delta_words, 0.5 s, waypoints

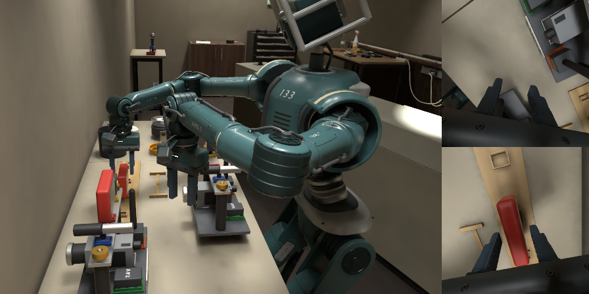R -293 527 1158, 0 100 -2, -99 0 -15, 46. L -72 428 811, -1 100 1, -84 -1 55, 42. Base. Camera 628, 1 35 94, 100 -4 0

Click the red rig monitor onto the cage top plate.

R down 40 tipaway 0 L right 0 B500500500
